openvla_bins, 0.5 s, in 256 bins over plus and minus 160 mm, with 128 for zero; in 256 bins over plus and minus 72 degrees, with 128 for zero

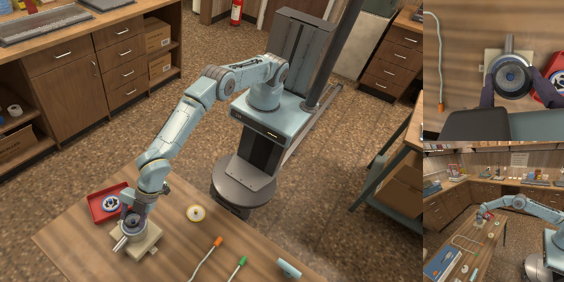R -216 247 824, -27 92 29, -92 -34 21, 53. Base. Camera 1706, 9 -68 -72

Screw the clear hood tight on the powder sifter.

117 134 120 121 175 177 152 128 128 128
